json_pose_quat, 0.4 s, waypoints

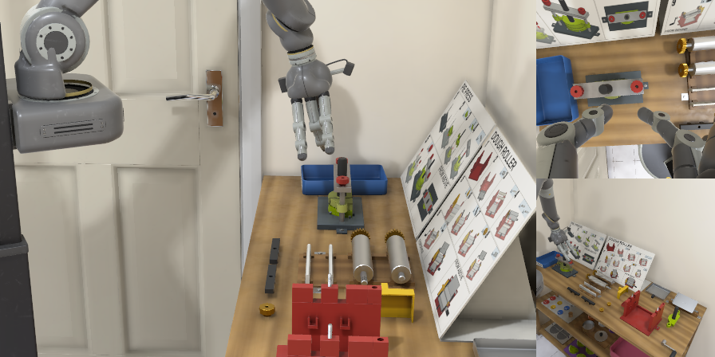R 640 27 1004, 26 -10 -96, -58 -81 -7, 36, tips 0 -31 176, 30 125 157, 0 28 178, -30 123 159. Base. Camera -260 -1647 1551, 39 86 -32, 91 -41 0
{"arm": {"position": [0.640, 0.027, 1.004], "rotation": [0.009, 0.941, -0.308, 0.140], "gripper": 0.036, "thumb": [0.000, -0.031, 0.176], "index": [0.030, 0.125, 0.157], "middle": [0.000, 0.028, 0.178], "ring": [-0.030, 0.123, 0.159]}, "base": [0.000, 0.000, 0.000]}

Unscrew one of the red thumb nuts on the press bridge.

{"arm": {"position": [0.653, 0.003, 0.990], "rotation": [-0.018, 0.755, -0.653, 0.052], "ring": [-0.030, 0.126, 0.156]}}
